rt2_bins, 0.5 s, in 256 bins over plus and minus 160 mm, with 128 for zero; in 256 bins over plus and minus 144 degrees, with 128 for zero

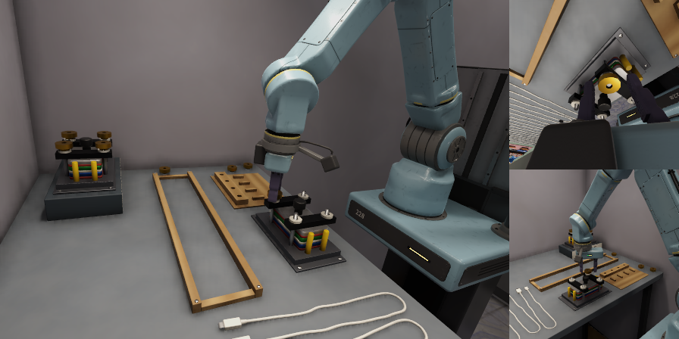R 507 25 87, 0 0 -100, -60 -80 0, 43. Camera 769 461 318, -42 -84 -34, -91 41 11

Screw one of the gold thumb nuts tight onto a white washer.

0 111 129 128 128 128 184 102
